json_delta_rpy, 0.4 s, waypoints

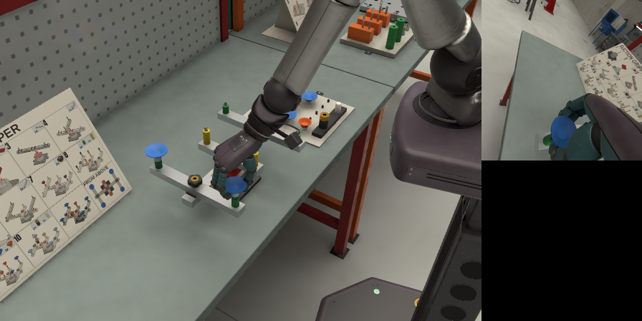R 452 228 154, 0 1 -100, 71 71 0, 23, tips 16 25 124, 23 67 124, 6 60 124, -10 43 56, -22 41 51. Base. Camera 165 952 909, 27 -71 -65, -94 -35 0

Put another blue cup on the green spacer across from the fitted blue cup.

{"arm": {"position": {"x": 0.3, "y": -0.7, "z": -6.9}, "rotation": {"roll": -0.1, "pitch": 0.1, "yaw": 0.0}, "grip": 0.09, "thumb": {"thumb_x": 0.3, "thumb_y": 13.6, "thumb_z": -2.6}, "index": {"index_x": -1.1, "index_y": -5.4, "index_z": -1.1}, "middle": {"middle_x": -0.4, "middle_y": -8.8, "middle_z": -3.8}, "ring": {"ring_x": -0.1, "ring_y": 0.2, "ring_z": -0.3}, "little": {"little_x": 0.4, "little_y": 0.0, "little_z": 0.0}}, "base": {"forward": 0.0, "left": -0.1, "turn_left": 0.0}}
